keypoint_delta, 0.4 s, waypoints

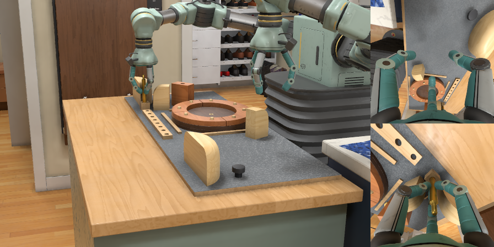R -145 397 1799, -1 100 0, -52 0 85, 8, tips 0 -11 146, 12 7 146, -10 6 146. L 209 278 1306, 0 100 0, -56 0 -83, 75, tips 0 46 147, 39 -23 146, -39 -23 146. Base. Camera 479, 0 28 96, 100 0 0

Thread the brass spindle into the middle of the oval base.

R514437490498501508503501492t500512494i485491490m515492490 L500500500503500503498500496t500500500i499500500m500500500 B500500500
